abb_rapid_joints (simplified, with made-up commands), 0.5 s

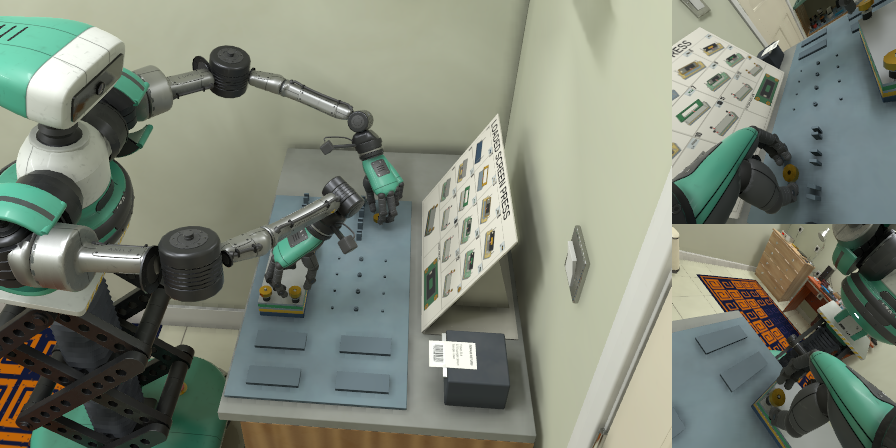R joints 101 7 -101 62 118 -112 -144, 481 -34 92, -1 0 -100, -93 -35 1, 33, tips 15 23 125, 23 70 126, 6 70 125, -10 40 66, -21 39 60. L joints 92 52 -98 69 120 -49 -53, 631 277 32, 1 0 -100, -58 82 -1, 32, tips 15 -23 124, 24 -70 125, 6 -71 126, -10 -40 66, -22 -39 60. Torso joints 220. Base. Camera 680 -966 1080, -9 75 -66, 99 10 -2
T_ROB_R: MoveAbsJ [100.7,7.2,-101.4,62.1,117.7,-111.7,-144.2], v10, fine, tool0;
T_ROB_R: g_MoveTo 32.7;
T_ROB_R: Set_thumb [15.1,22.8,124.5];
T_ROB_R: Set_index [23.4,70.4,125.7];
T_ROB_R: Set_middle [6.5,70.5,125.4];
T_ROB_R: Set_ring [-9.9,40.0,66.0];
T_ROB_R: Set_little [-21.5,39.0,59.7];
T_ROB_L: MoveAbsJ [92.4,52.2,-97.9,68.7,120.3,-48.6,-52.6], v10, fine, tool0;
T_ROB_L: g_MoveTo 31.9;
T_ROB_L: Set_thumb [15.0,-23.5,124.2];
T_ROB_L: Set_index [23.6,-70.2,125.3];
T_ROB_L: Set_middle [6.2,-70.6,125.6];
T_ROB_L: Set_ring [-10.2,-39.9,65.9];
T_ROB_L: Set_little [-21.7,-38.8,59.9];
Set_torso [219.9];
Set_base [0.0,0.0,0.0];

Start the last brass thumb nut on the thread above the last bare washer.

T_ROB_R: MoveAbsJ [99.6,7.0,-101.7,61.6,116.6,-110.9,-144.8], v30, fine, tool0;
T_ROB_R: g_MoveTo 32.4;
T_ROB_R: Set_thumb [14.7,23.1,125.0];
T_ROB_R: Set_middle [6.5,70.7,125.5];
T_ROB_R: Set_ring [-10.0,40.8,65.4];
T_ROB_R: Set_little [-21.4,39.0,59.7];
T_ROB_L: MoveAbsJ [90.9,51.6,-97.4,67.6,120.6,-48.1,-53.7], v30, fine, tool0;
T_ROB_L: g_MoveTo 32.3;
T_ROB_L: Set_thumb [15.2,-23.7,124.2];
T_ROB_L: Set_index [23.6,-70.4,125.3];
T_ROB_L: Set_ring [-10.2,-40.2,65.7];
T_ROB_L: Set_little [-21.3,-39.3,59.6];
